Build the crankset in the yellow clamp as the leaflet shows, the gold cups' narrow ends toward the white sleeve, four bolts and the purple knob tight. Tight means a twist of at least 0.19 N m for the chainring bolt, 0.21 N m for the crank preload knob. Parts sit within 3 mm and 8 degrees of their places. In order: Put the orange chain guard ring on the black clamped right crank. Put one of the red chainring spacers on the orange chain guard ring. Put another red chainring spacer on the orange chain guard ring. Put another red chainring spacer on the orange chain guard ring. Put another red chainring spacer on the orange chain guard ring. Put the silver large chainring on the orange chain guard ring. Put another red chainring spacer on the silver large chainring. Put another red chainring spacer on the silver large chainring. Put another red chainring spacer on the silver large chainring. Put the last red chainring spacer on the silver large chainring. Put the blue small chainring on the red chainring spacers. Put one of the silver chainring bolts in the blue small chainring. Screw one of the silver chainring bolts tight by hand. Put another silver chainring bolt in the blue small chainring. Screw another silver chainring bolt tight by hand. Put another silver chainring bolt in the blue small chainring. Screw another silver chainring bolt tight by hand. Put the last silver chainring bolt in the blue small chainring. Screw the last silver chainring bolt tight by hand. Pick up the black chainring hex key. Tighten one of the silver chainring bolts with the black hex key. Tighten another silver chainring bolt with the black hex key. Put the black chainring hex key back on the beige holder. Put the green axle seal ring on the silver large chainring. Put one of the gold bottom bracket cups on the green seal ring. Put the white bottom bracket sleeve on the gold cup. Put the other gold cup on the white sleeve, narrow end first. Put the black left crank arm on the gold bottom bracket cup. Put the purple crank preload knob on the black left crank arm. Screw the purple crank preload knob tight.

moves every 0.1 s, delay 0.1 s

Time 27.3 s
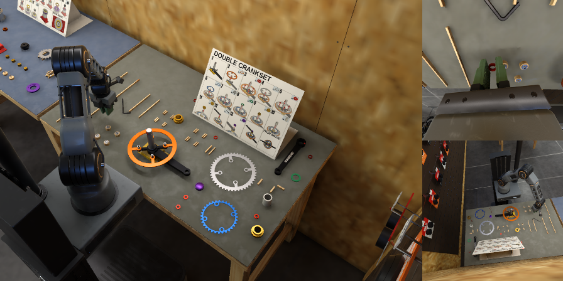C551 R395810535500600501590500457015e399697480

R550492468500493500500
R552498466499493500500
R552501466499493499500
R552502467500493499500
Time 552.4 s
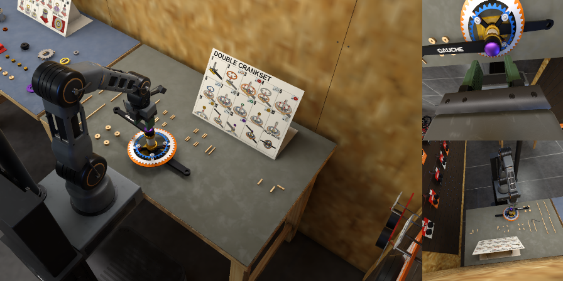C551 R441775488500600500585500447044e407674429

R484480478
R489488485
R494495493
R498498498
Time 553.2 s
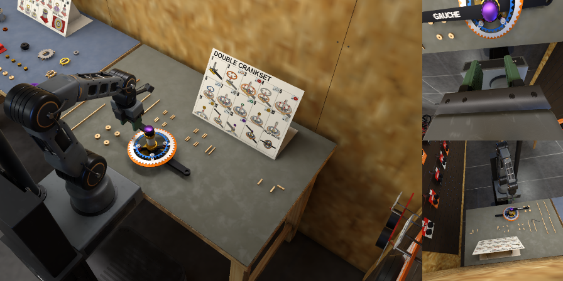C551 R434765478500600500585500447044e398675412

hold
hold
hold
hold
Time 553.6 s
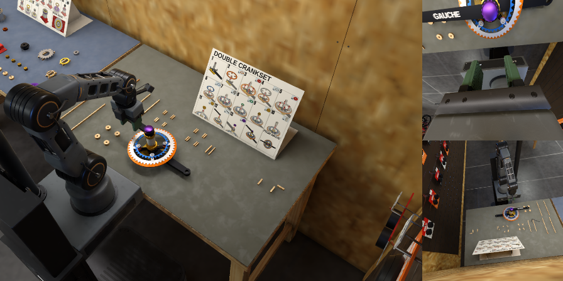C551 R434765478500600500585500447044e399675412

done
